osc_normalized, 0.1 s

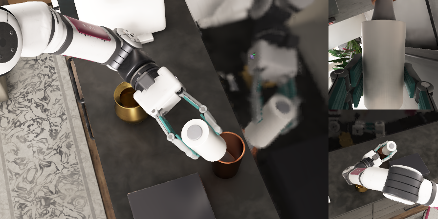R 804 -201 172, -39 -92 -7, 84 -39 38, 50. Camera 378 -400 1052, 44 28 -86, 47 -88 -5

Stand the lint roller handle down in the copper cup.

[-0.001, 0.002, 0.000, 0.007, 0.003, 0.000, 0.32]
